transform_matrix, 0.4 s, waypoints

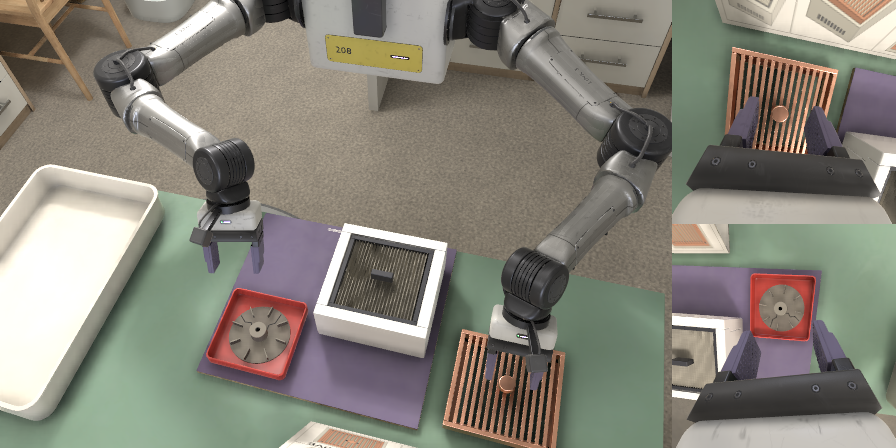R 637 -97 189, 48 12 -87, 23 -97 0, 66. L 676 378 101, 50 0 -87, 1 -100 0, 58. Base. Camera 1107 296 1062, -54 -23 -81, -29 95 -8
right matrix: 0.845 0.227 0.485 0.637 0.196 -0.974 0.116 -0.097 0.498 -0.003 -0.867 0.189; gripper: 0.066
left matrix: 0.867 0.011 0.499 0.676 0.011 -1.000 0.004 0.378 0.499 0.002 -0.867 0.101; gripper: 0.058
base: 0.000 0.000 0.000

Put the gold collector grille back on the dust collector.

right matrix: 0.845 0.227 0.484 0.637 0.196 -0.974 0.115 -0.097 0.498 -0.003 -0.867 0.189
left matrix: 0.865 0.012 0.502 0.676 0.011 -1.000 0.005 0.378 0.502 0.001 -0.865 0.078
